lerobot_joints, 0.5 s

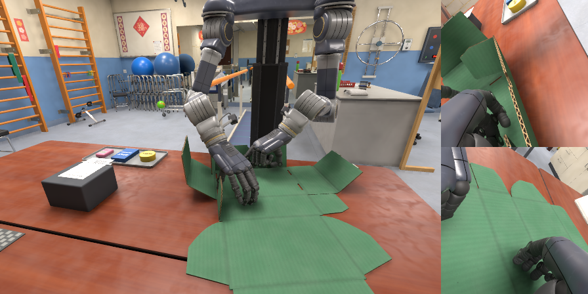R joints 20 32 -44 70 47 -64 -45, 538 -50 729, 3 2 -100, 50 87 3, 89, tips 3 -7 122, 21 98 125, 5 96 124, -12 90 121, -27 92 108. L joints 24 6 -43 96 34 -75 -51, 392 9 728, 1 -3 -100, -34 94 -4, 30, tips 15 -16 107, 16 -78 107, 6 -44 74, -10 -40 66, -22 -39 60. Torso joints 536. Base. Camera 1011 24 1052, -90 -22 -38, -24 97 -2
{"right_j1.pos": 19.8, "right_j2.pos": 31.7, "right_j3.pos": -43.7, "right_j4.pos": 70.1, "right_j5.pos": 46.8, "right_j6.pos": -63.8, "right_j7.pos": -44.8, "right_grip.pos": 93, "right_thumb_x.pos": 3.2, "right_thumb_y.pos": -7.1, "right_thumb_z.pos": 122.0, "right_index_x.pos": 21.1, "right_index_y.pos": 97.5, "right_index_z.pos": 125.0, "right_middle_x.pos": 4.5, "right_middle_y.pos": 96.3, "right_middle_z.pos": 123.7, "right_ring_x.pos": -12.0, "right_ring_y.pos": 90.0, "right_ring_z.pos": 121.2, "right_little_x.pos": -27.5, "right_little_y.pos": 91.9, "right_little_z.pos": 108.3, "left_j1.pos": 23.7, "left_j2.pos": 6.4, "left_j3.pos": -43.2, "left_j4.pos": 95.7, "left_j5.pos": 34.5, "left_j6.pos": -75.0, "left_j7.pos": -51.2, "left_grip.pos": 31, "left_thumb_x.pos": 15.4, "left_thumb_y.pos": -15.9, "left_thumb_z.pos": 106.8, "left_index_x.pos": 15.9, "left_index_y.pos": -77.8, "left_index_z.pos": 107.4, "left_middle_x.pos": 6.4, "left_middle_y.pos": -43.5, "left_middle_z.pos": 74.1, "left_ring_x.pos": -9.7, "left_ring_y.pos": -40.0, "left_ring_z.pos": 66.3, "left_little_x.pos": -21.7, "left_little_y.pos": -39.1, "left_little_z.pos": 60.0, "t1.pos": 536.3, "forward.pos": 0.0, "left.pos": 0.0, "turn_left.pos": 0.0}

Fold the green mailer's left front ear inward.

{"right_j1.pos": 18.9, "right_j2.pos": 31.8, "right_j3.pos": -44.2, "right_j4.pos": 68.6, "right_j5.pos": 45.7, "right_j6.pos": -63.9, "right_j7.pos": -43.0, "right_grip.pos": 77, "right_thumb_x.pos": 15.0, "right_thumb_y.pos": -2.2, "right_thumb_z.pos": 124.6, "right_index_x.pos": 20.8, "right_index_y.pos": 95.6, "right_index_z.pos": 125.4, "right_middle_x.pos": 4.4, "right_middle_y.pos": 93.9, "right_middle_z.pos": 125.8, "right_ring_x.pos": -12.1, "right_ring_y.pos": 89.8, "right_ring_z.pos": 121.2, "right_little_x.pos": -27.5, "right_little_y.pos": 92.2, "right_little_z.pos": 107.9, "left_j1.pos": 28.7, "left_j2.pos": 7.0, "left_j3.pos": -38.4, "left_j4.pos": 100.5, "left_j5.pos": 35.7, "left_j6.pos": -81.5, "left_j7.pos": -51.7, "left_grip.pos": 20, "left_thumb_x.pos": 16.6, "left_thumb_y.pos": -22.3, "left_thumb_z.pos": 106.4, "left_index_x.pos": 16.7, "left_index_y.pos": -68.7, "left_index_z.pos": 107.5, "left_middle_x.pos": 6.6, "left_middle_y.pos": -43.0, "left_middle_z.pos": 73.9, "left_ring_x.pos": -9.7, "left_ring_y.pos": -39.9, "left_ring_z.pos": 66.3, "left_little_x.pos": -21.5, "left_little_y.pos": -39.1, "left_little_z.pos": 60.1, "t1.pos": 535.6, "forward.pos": 0.2, "left.pos": -0.1, "turn_left.pos": 0.0}
